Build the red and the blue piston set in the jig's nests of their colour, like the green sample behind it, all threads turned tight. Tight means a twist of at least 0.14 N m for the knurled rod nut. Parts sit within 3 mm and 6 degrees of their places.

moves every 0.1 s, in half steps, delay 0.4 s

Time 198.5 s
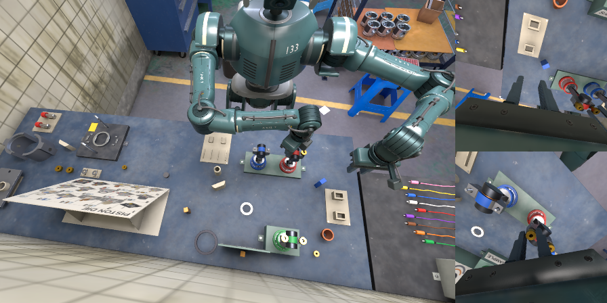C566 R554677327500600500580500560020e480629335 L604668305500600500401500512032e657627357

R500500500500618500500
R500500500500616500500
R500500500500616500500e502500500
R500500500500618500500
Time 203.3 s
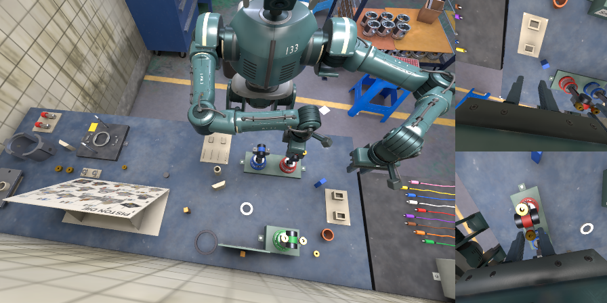C566 R554677327500600500488500401028e480630335 L604668305500600500401500512032e657628357

R500500500500382500500
R500500500500382500500
R500500500500384500500
R500500500500384500500
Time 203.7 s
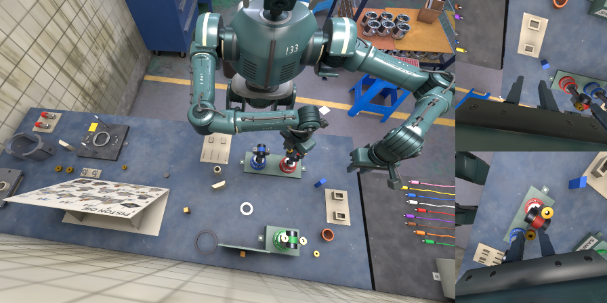C566 R554677327501600500574500432028e480630335 L604668305500600500401500512032e657628357

R500500500500384500500
R500500500500382500500
R500500500500382500500
R500500500500388500487
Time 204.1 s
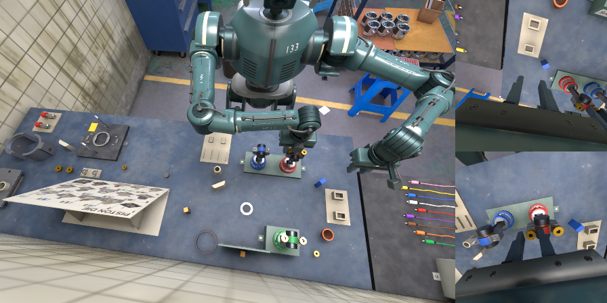C566 R554677327501600500600499500028e480629335 L604668305500600500401500512032e657627357

R500500500500426500500
R500500500500470500500
hold
R500500500500506500500
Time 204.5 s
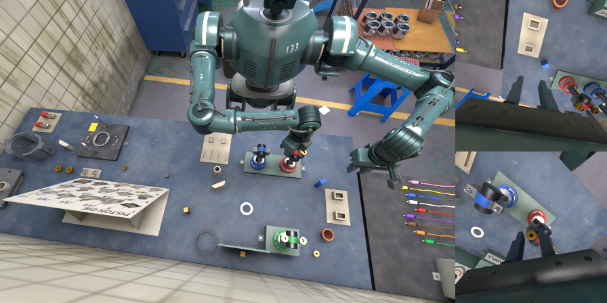C566 R554677327500600500566500575028e480629335 L604668305500600500401500512032e657627357

R500500500500544500494e500494498
R500500500500586500500 Le500508500
R500500500500610500500
R500500500500618500500
